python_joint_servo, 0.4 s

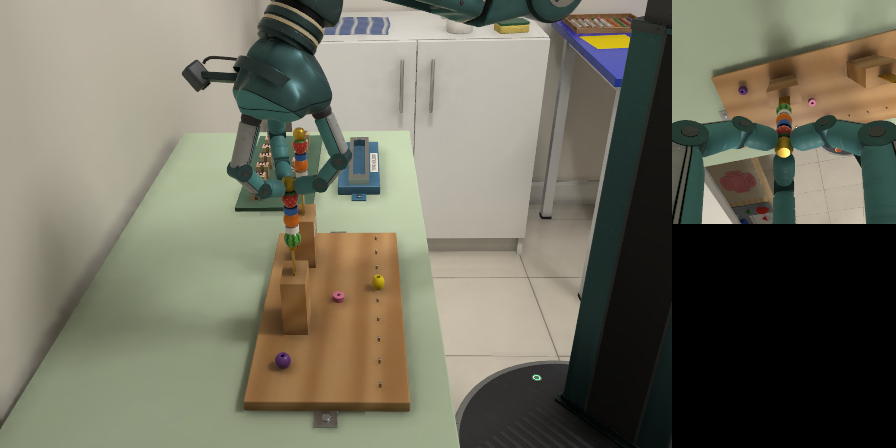R joints 9 30 78 12 -70 162, 606 -62 187, 1 0 -100, -99 -15 -1, 14, tips 0 -15 136, 13 8 136, -13 8 136. Torso joints 811. Base. Camera 927 484 504, -50 -71 -49, -81 58 -3
arm.servo_j([0.159, 0.526, 1.366, 0.208, -1.218, 2.832])
arm.gripper.move(0.014)
arm.move_thumb(0.000, -0.015, 0.136)
arm.move_index(0.013, 0.008, 0.136)
arm.move_middle(-0.013, 0.008, 0.136)
torso.move(0.811)
base.move(0.000, 0.000, 0.000)

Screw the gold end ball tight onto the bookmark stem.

arm.servo_j([0.242, 0.658, 1.124, 0.643, -1.503, 1.979])
arm.gripper.move(0.019)
arm.move_thumb(0.000, -0.018, 0.136)
arm.move_index(0.015, 0.008, 0.136)
arm.move_middle(-0.015, 0.009, 0.136)
